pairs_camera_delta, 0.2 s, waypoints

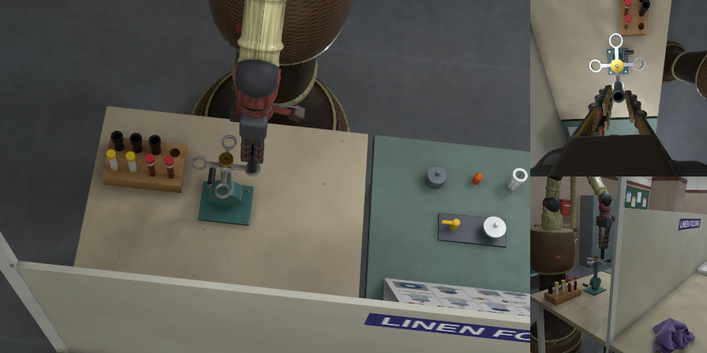R -24 -59 1810, -4 43 90, 10 -90 43, 26. Camera 1908, 4 -43 -90

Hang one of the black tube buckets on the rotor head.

position x=-2 y=+11 z=+23 rotation rx=-0.1 ry=-0.3 rz=-0.4 grip=-9
